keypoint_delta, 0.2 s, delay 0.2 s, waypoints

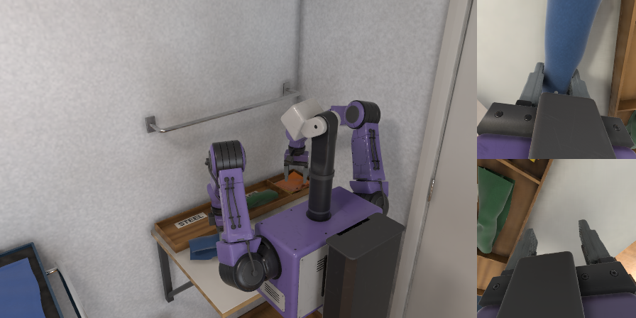R 214 849 1484, 0 100 0, 97 0 -26, 66. L -87 934 1196, 0 100 -1, -21 1 98, 39. Base. Camera 1001, -1 45 89, 100 3 0

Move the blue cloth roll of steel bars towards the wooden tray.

R500500499501500502500499501 L482485539487500485512501516 B501500500
